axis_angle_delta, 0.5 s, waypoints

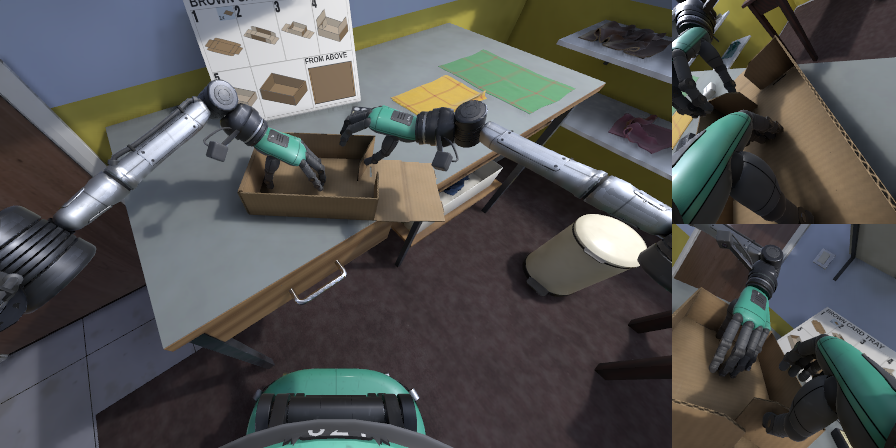R 613 -47 856, 20 53 -82, 30 77 57, 55, tips 15 12 124, 21 81 125, 4 82 125, -13 82 121, -27 85 109. L 564 96 795, 1 -3 -100, 3 100 -3, 96, tips 15 11 122, 21 -106 124, 4 -106 125, -13 -107 121, -28 -104 102. Base. Head 0 44. Camera 166 0 1217, 56 0 -83, 0 -100 0

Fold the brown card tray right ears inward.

right position: 1.8 3.2 0.0; rotation: 0.22 -0.33 -0.92 0.1; gripper: 5.4; thumb: 0.0 0.0 0.0; index: 0.0 -0.1 0.0; middle: 0.0 0.0 0.0; ring: 0.0 -0.1 0.0
left position: -0.1 0.1 -0.7; rotation: 0.40 0.79 -0.46 0.4; gripper: 8.8; thumb: 0.1 -0.4 0.1; index: 0.0 -0.1 -0.1; middle: 0.0 0.4 0.1; ring: 0.0 0.0 0.0; little: 0.0 0.0 0.0
base: 0.0 0.0 0.0
